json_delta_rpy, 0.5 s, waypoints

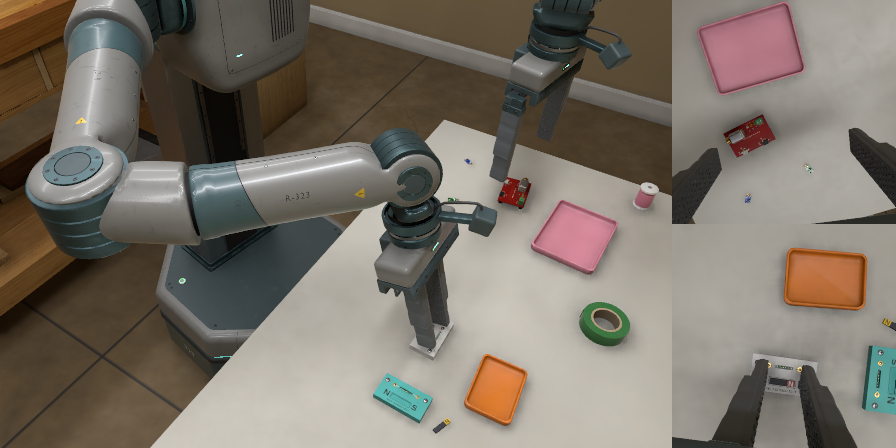R 703 -222 24, 26 5 -96, 18 -98 0, 32. L 647 64 137, 0 0 -100, 0 -100 0, 128. Camera 919 -642 665, -49 52 -70, 73 69 0

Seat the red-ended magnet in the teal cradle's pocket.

{"right": {"position": {"x": -0.5, "y": 0.1, "z": -1.2}, "rotation": {"roll": 0.1, "pitch": 0.0, "yaw": 0.0}, "grip": 0.15}, "left": {"position": {"x": 0.1, "y": -0.1, "z": -0.1}}}
